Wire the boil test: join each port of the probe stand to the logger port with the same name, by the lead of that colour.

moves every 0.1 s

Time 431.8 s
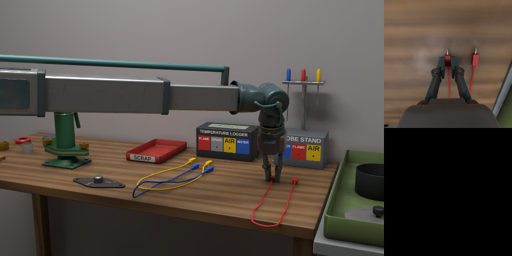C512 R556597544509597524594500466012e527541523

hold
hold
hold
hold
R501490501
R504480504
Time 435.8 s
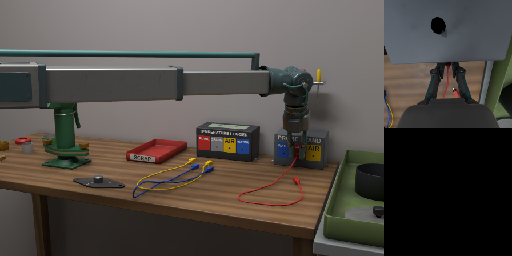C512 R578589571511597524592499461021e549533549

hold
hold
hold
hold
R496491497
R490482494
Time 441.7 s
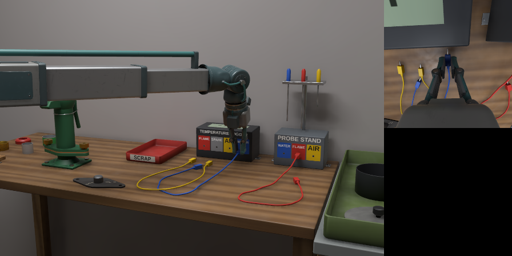C512 R536588584510596524592500461012e509533558

hold
R501500503500499500500
R503499506499499500500
R504499510
R505500512
R505500513
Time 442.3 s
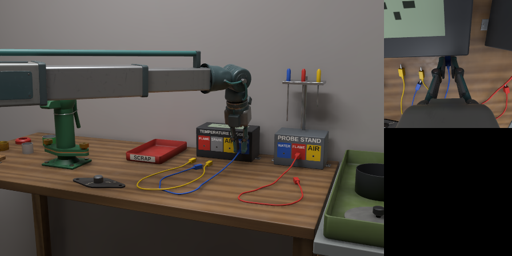C512 R537588587510597523592500462012e510532561

R506500514
R507500516
R507500517
R506501513
R503501505
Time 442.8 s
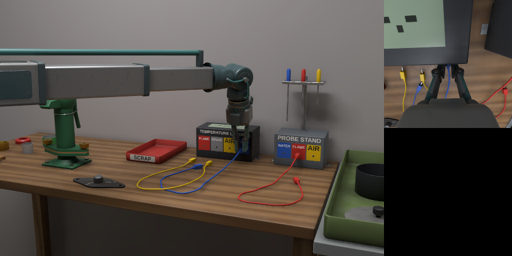C512 R538588589509597521592500462012e512532565

R501501501
R500501498
R499500498
hold
hold
R499500499500500500512
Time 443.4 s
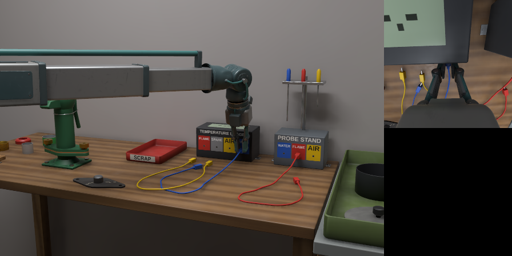C512 R538588589510597523592499462012e511532563

hold
hold
hold
hold
hold
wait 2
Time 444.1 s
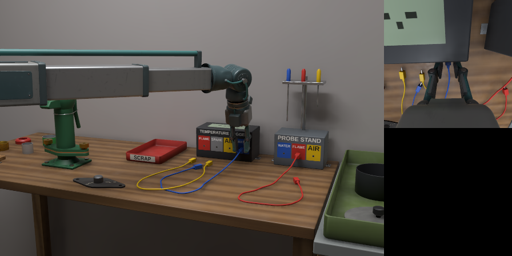C512 R538588589510597523592499462024e511532563

R496492496
R491485492
R478481487501501500500
R465484483501503500500
R454490482501504500500
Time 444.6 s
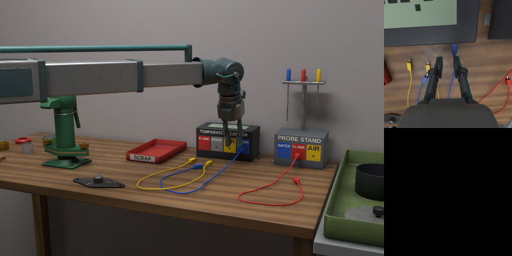C512 R530583584511597524592500460024e504528559

R449496482500504500500
R453502485500504501500
R460506488500503501500
R470507492
R479506495500501500500
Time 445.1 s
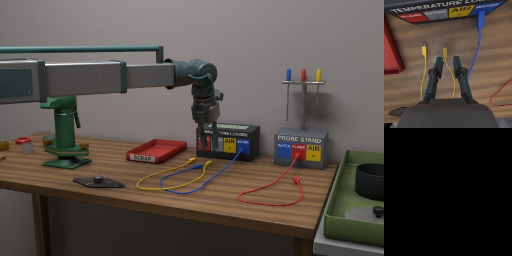C512 R512584579511596524590500456024e486528552

R489503498500501500500
hold
R499501500
hold
R500500500
hold
R501504502
